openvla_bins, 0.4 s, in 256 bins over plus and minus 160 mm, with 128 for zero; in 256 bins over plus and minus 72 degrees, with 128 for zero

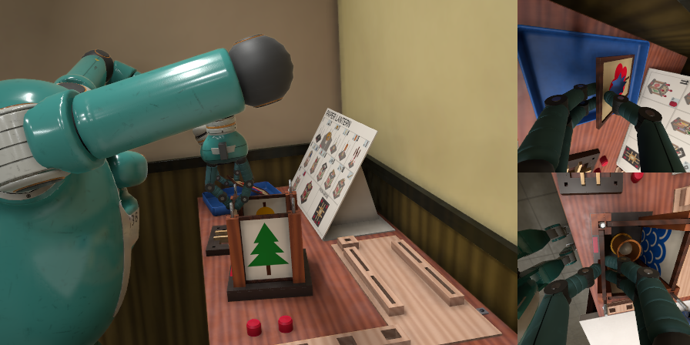R -51 59 999, 14 95 28, 99 -14 -4, 1, tips 0 -10 145, 12 8 146, -12 7 146. L -79 19 1510, 49 79 37, 82 -56 11, 4, tips 0 9 145, 12 -13 148, -12 -12 148. Base. Camera 506, -9 -96 -27

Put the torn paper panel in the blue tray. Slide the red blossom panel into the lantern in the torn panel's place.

129 135 130 128 128 128 5 128 116 133 128 138 132 128 138 132 125 157 134 127 127 132 46 128 137 128 128 120 128 128 120 128 128 128 128
